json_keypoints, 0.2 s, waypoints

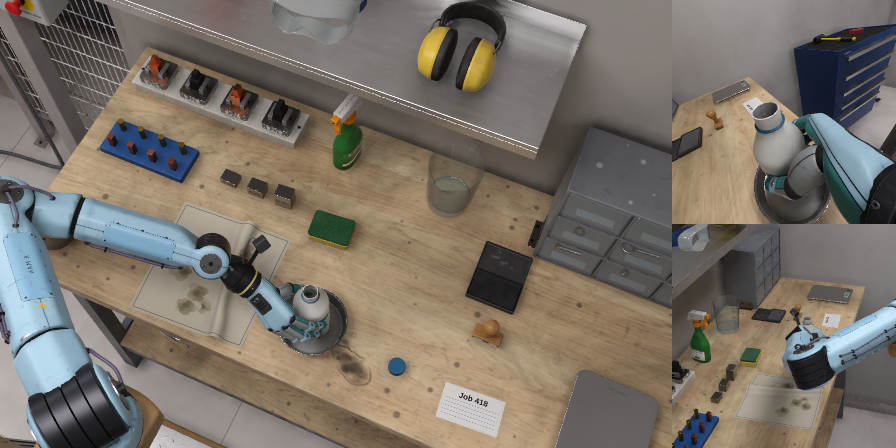R 581 -256 106, 49 -56 -66, -75 -66 0, 61, tips 16 9 124, 21 83 126, 4 87 125, -13 84 122, -27 77 109. Camera 69 -527 1621, 42 18 -89, 40 -91 0
{"arm": {"points": [522.6, -188.2, 185.3, 612.0, -229.1, 105.5, 550.8, -282.7, 105.8], "thumb": [15.6, 8.7, 124.4], "index": [21.4, 83.4, 125.5], "middle": [4.0, 86.8, 125.5], "ring": [-12.7, 84.2, 121.8], "little": [-27.5, 76.7, 109.1]}}

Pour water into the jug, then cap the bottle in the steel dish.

{"arm": {"points": [522.4, -188.0, 184.8, 608.8, -231.6, 104.9, 553.6, -279.7, 105.1], "thumb": [15.6, 7.7, 124.4], "index": [21.4, 84.4, 125.5], "middle": [3.9, 87.8, 125.5], "ring": [-12.7, 85.2, 121.8], "little": [-27.4, 76.6, 109.1]}}
